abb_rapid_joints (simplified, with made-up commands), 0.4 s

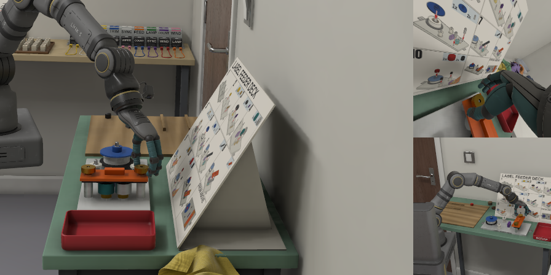R joints 53 34 -12 84 -3 26 16, 319 -507 78, 0 0 -100, 26 -96 0, 47, tips 13 9 105, 20 68 106, 5 69 106. Torso joints 511. Base. Camera -42 -1750 541, 35 89 -29, 93 -35 5
MoveAbsJ [52.7,34.2,-12.4,84.1,-3.3,26.4,16.4], v10, fine, tool0;
g_MoveTo 46.9;
Set_thumb [12.8,9.1,104.5];
Set_index [20.1,68.1,105.6];
Set_middle [4.8,69.1,105.8];
Set_torso [511.3];
Set_base [0.0,0.0,0.0];

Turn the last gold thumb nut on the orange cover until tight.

MoveAbsJ [53.9,36.9,-11.7,80.0,-2.6,27.7,15.6], v50, fine, tool0;
g_MoveTo 46.5;
Set_thumb [13.1,9.3,104.5];
Set_index [20.1,68.3,105.6];
Set_middle [4.8,69.1,105.7];
Set_base [-0.1,-0.1,0.0];
